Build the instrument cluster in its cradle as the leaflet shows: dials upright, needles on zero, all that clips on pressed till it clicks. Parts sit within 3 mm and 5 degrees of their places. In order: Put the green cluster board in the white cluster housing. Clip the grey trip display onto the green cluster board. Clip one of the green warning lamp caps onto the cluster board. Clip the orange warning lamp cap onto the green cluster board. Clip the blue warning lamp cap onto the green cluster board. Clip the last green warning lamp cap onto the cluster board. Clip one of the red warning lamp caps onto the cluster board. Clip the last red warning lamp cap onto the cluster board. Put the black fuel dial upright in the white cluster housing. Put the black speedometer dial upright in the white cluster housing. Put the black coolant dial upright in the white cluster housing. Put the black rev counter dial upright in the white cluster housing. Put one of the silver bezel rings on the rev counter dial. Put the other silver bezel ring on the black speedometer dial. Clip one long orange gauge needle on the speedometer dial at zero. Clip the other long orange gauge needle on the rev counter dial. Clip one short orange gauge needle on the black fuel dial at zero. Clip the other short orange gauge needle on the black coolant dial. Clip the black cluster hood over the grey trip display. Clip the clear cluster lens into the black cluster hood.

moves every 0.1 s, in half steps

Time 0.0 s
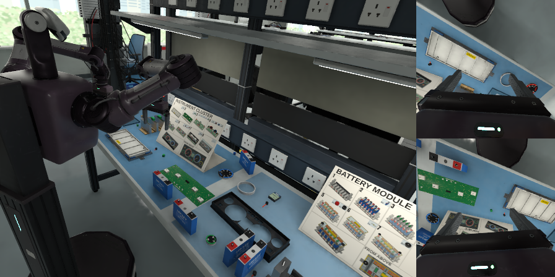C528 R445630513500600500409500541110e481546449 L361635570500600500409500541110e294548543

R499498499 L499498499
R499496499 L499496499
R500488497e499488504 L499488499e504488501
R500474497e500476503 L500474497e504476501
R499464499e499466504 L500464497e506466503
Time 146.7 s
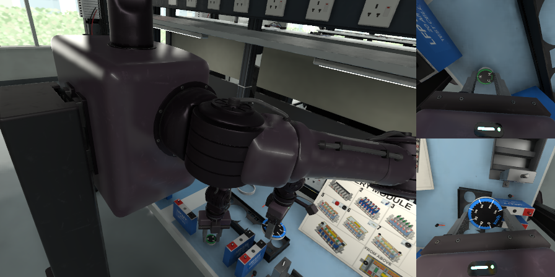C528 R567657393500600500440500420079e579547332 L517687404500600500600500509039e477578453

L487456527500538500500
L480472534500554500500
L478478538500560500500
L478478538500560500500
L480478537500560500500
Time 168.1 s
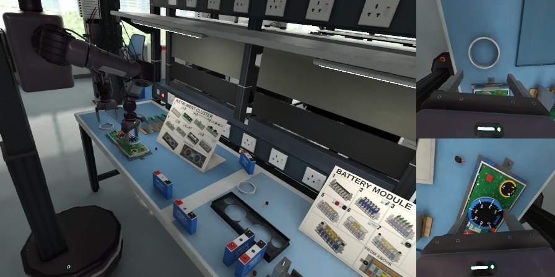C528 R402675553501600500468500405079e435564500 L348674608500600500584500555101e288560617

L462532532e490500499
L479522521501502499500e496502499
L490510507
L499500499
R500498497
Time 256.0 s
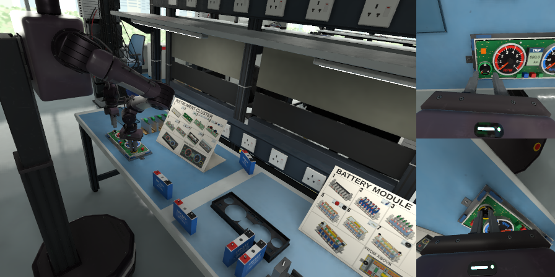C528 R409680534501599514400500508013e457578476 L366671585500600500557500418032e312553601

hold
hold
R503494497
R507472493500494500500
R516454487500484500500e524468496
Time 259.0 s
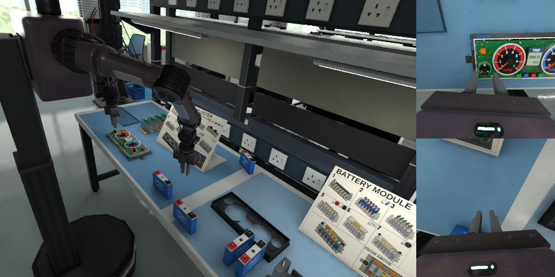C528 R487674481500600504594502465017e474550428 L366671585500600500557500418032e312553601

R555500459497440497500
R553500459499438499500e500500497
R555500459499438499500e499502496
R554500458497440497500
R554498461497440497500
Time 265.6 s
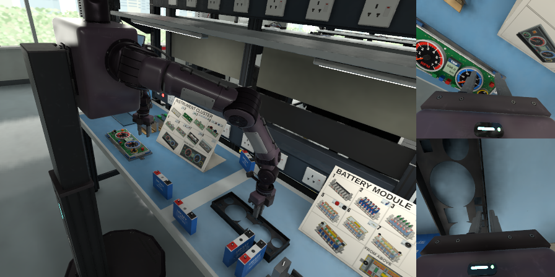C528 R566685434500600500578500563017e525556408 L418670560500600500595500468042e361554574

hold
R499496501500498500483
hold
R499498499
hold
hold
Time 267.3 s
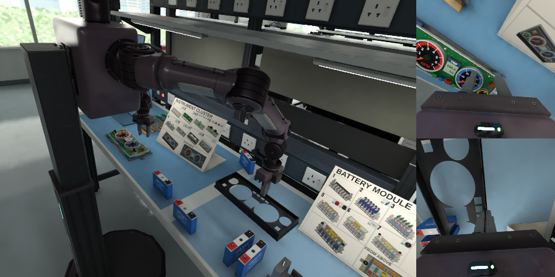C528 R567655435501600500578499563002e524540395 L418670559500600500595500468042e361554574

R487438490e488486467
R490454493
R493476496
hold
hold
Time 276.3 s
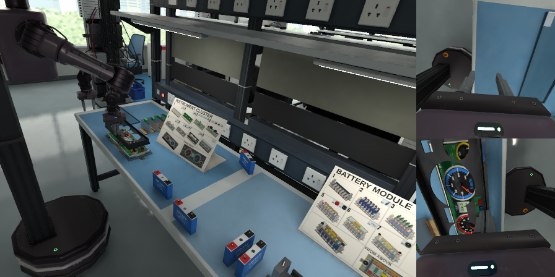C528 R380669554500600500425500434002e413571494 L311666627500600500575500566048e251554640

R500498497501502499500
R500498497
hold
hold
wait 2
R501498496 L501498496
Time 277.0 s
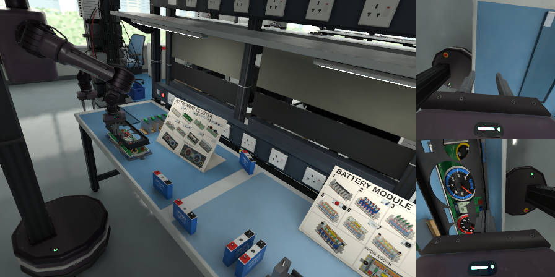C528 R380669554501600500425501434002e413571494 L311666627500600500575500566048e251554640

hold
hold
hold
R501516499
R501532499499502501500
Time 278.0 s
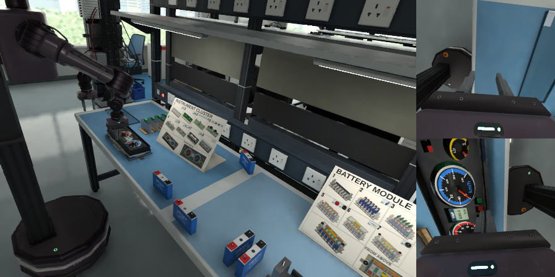C528 R382677554495600498425495435002e412574494 L312666626500600500575500566048e251554640

R490502499
R492504497501500496500
R494510497503500494500
R497512497504500493500
R501510496503500494500
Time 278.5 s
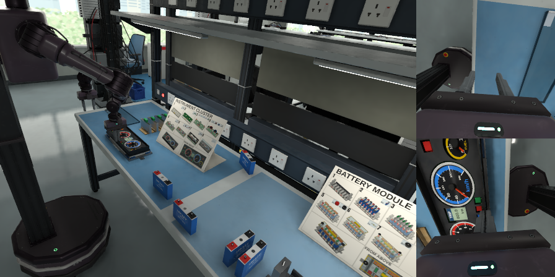C528 R380679554500600500425500434002e411575495 L312666626500600500575500566048e251554640

R501504496501500496500
R503502497
hold
hold
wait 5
R503498497500502500514
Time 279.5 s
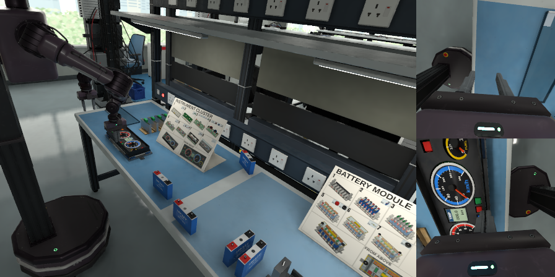C528 R381680554501600500425501434002e411575495 L311666626500600500575500566048e251554640

hold
hold
R500500497
hold
hold
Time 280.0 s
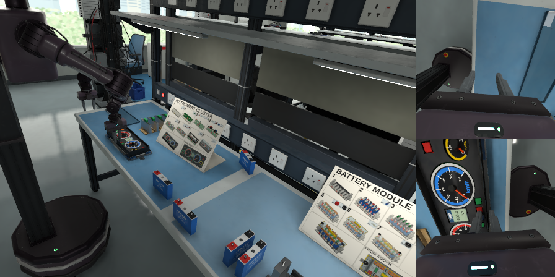C528 R381680554501600500424500435016e411575495 L312666626500600500575500566048e252554640

R499488499e504490507
R500468500
R510466507500498500540
R524482519500500500540
R534494529499500501540
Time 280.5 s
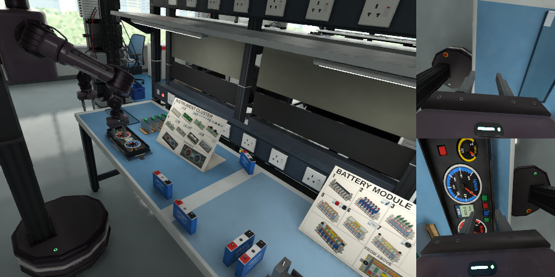C528 R385675557501600500424501435052e412572496 L311666626500600500575500566048e252554640

R538500530499500501540
R528502523500500500540
R511500509501500501540
R501498499503500500538
R499498496501500499500
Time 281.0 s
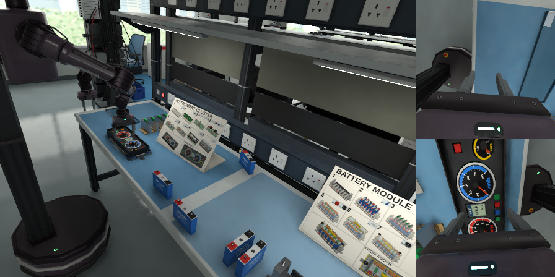C528 R389675561500600500424500435105e412572499 L312666626500600500575500566048e251554640

R504504501
R514510511
R515514513
R508510506
R501506499
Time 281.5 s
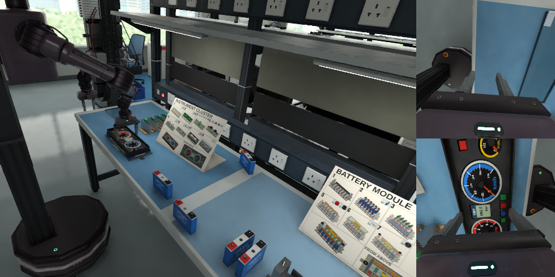C528 R392677564500600500424500434107e411572501 L312666626500600500575500566048e252554640

R500504497500500500500 L499498496
hold
hold
hold
R501516496
R501526496
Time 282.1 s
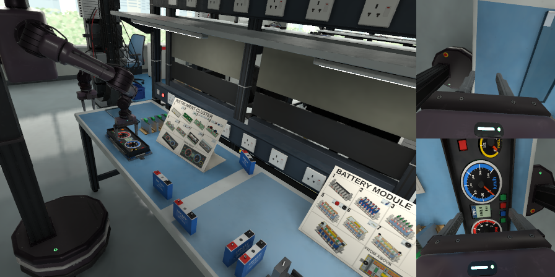C528 R392677564500600500424500434107e411573501 L311666626500600500575500566048e252554640

R501528496
R501524496
R501514496
R501504496
R501502496
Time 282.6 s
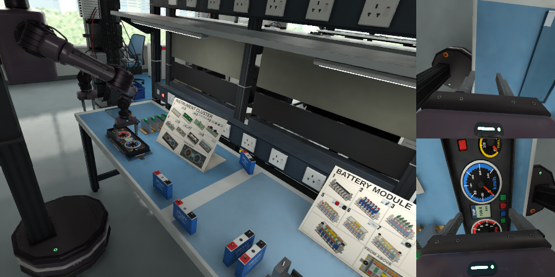C528 R392677564500600500425500434107e411573501 L312666626500600500575500566048e252555640

hold
hold
hold
hold
R497472503
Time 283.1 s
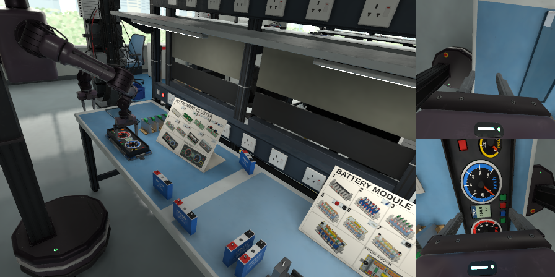C528 R392677564500600500425500434107e411573501 L311666626500600500575500566048e251554640

R491446514
R477446539e498480541
R461460563500498500460
R456476577500498500460
R458490577500500500460
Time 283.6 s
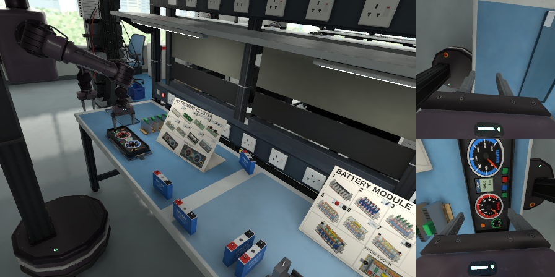C528 R384666579500600500425500434094e408570512 L311666626500600500575500566048e251554640

R464496563500500500460
R474498545500498500463
R487498521
R496498504
hold
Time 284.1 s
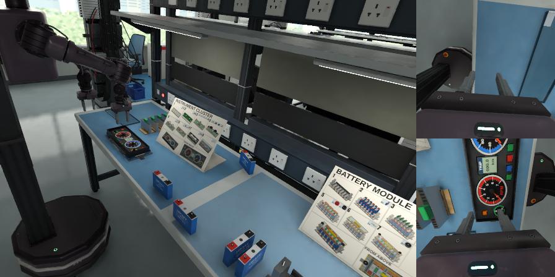C528 R379666588500600500426500433050e402570523 L311666626500600500575500566048e251554640

hold
hold
hold
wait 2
R499500496
hold
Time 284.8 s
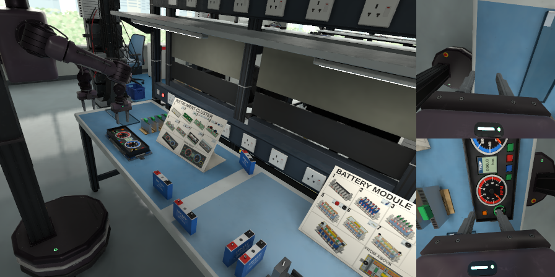C528 R379666588500600500426500433050e402571523 L311666626500600500575500566048e251554640

hold
hold
B503502500
B511508500
B521516501
B530523501
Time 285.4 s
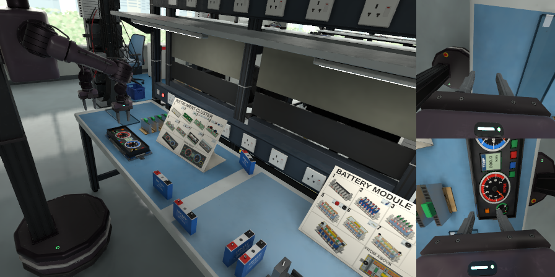C528 R380666592500600500426500433050e403571529 L312665631500600501575500566048e253554646

B537528501
B540530501
B539530501
B535526501
B527520501
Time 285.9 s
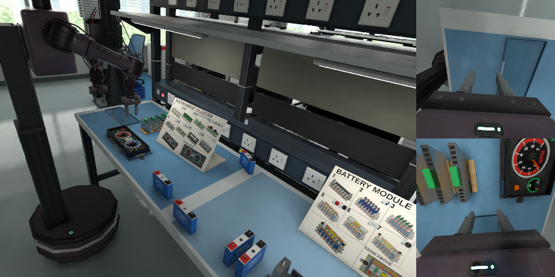C528 R385666620500600499426499433050e409571554 L318666658500600500575500566048e258554671

B516512500
B506505500
hold
hold
hold
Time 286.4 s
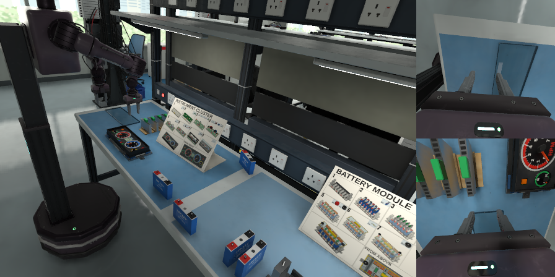C528 R386666624500600500426500433050e410571559 L318666662500600500575500566048e258554676

hold
hold
hold
hold
hold
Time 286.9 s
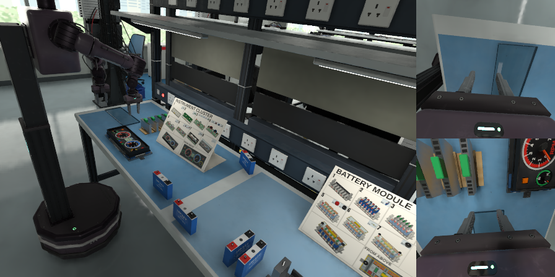C528 R386666625500600500426500433050e410571560 L319666663500600500575500566048e259554676

hold
R494518503 L504512527
R489538508 L507526558
R486548511 L508532576
R489548511 L508536585
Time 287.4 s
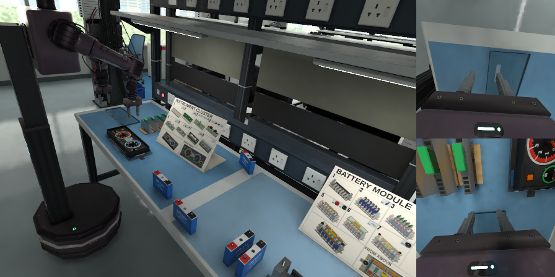C528 R384673627500600499426499433050e406574562 L320671674500600500575500566048e261556677

R489540508 L508536585
R490530504 L508532579501498499500
R496516501 L508526565
L505518548
L503508525
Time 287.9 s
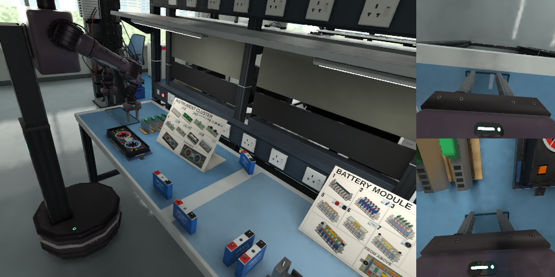C528 R382680629500600500426500433050e401577565 L322679693500600500574500567048e269560677

R499498496 L501502507
hold
hold
hold
R499520496 L497520497
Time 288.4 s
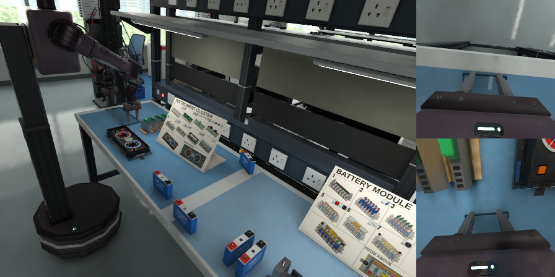C528 R382680628500600500426500433050e402577565 L322680695500600500574500567048e269560677

R499540496 L496540496500500503500
R499542496 L496540496
R499530499503500500500 L500530497
R494516503 L504516493
R491504506 L507502487
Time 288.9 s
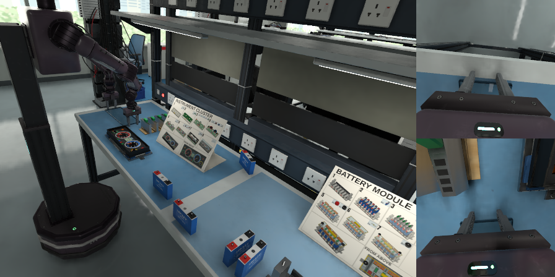C528 R382689628500600500426500433050e397581566 L322689695499600500574501567048e274566676

R490498507 L509498486501500499503e513498502
R493498504 L507498490
L507498490500500500503
L507498490499500499503
hold
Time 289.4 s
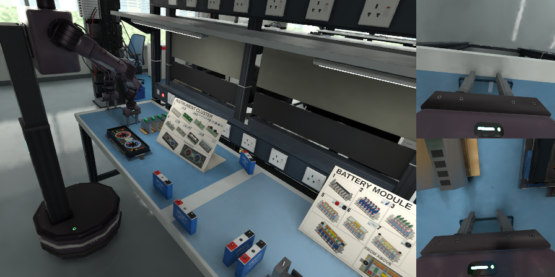C528 R381690629500600500426500433050e395581567 L322689694499600501574500567048e275565676

hold
hold
R493498504
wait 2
R496470496 L511470483
R499444487 L514444475
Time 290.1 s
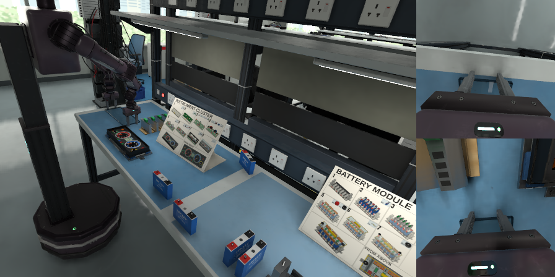C528 R381688629501600500426500433050e397580566 L323687693499600501574500567050e274564677

R503432477 L519432465
R506432466501502501500e550472468 L522432454
R507432462e548470466 L526432449
R509434460 L527436448
R512442455 L529442444
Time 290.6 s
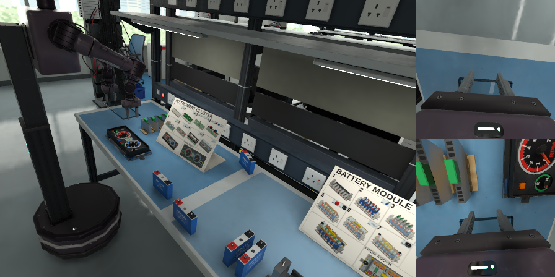C528 R385670619501600499426501433050e411573556 L327670683499600501574500567051e267557678

R515452449 L532452435
R517462441 L533462428
R519470437 L535470424
R519482434 L537482421499500499500e537506503
R520490432 L536490420e544510502
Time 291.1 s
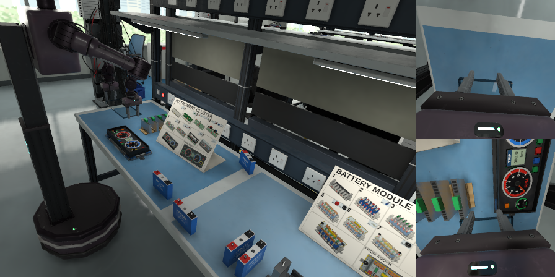C528 R392662601501600499425500433050e421568539 L334662666499600501574500567051e271556679

R520494432 L536494420497500497500e547516499
R520496432 L536496420
R520496432 L536496420
R520496432 L536496420
R520498432 L536496420
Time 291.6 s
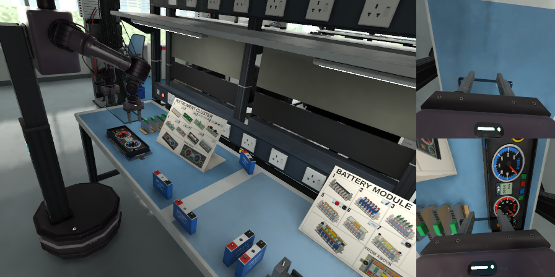C528 R400661582501600499425500434050e424565518 L342662647498600501575501567051e284562678

R520498432 L536496420
R520498432503502503500e496474431 L536496420
R519498434 L536496420
R520498435 L535496421497500497500
R519500434 L535498421e568514472
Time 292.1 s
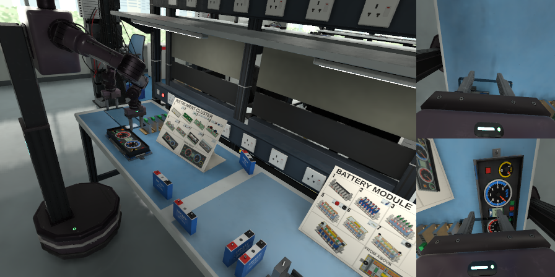C528 R407662562501600500425500434050e422558498 L350662627499600501575501566051e299568673

R519502434 L535504421e579502470
R519508437 L535508421e577504464
R517516438 L533514425
R516522439 L532520427497500497500
R516528442 L530528428
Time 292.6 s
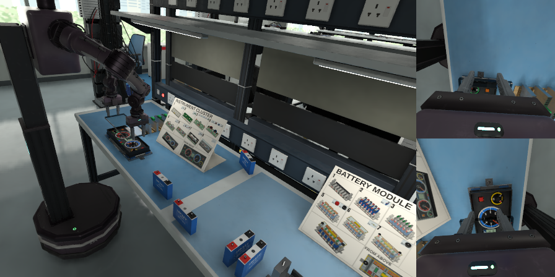C528 R415666542501600500425500434050e416552482 L358666608498600501575501566051e317572663

R515532446 L529532432
R510532456 L526530441499500496500
R506528466 L520526452
R499516484501500501500 L513516470
hold
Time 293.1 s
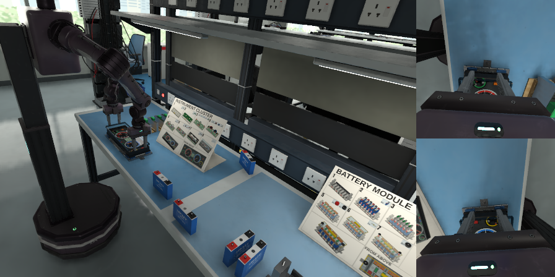C528 R420674530501600500424500435050e413551477 L363674596498600501576501565051e324578652

R490498507 L504496493
L504496493
hold
hold
R496502510500500508500 L510492496496500504500
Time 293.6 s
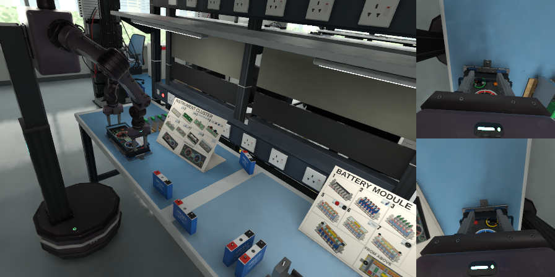C528 R420674530501600500424500435050e413551477 L363674596499600501576500565051e324578652

R500506514498500513500 L513490499494500508500
R498508516499500510500 L511498497496498507500
R493508513 L506506494
R484504510503500503500 L499504493
R480498508 L493498493
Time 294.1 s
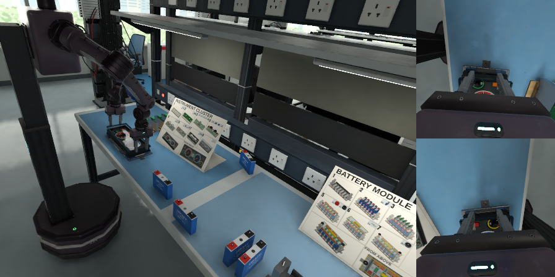C528 R420677531495600497424494435050e415554481 L364675597492600499575506565051e326578650

R483498508504500499500 L496502493499498493500
R487500510506500494500 L501508493500500489500
R489502508506500494500 L504510493500500489500
R491502508504500496500 L504508493500500492500
R491504508 L506506492
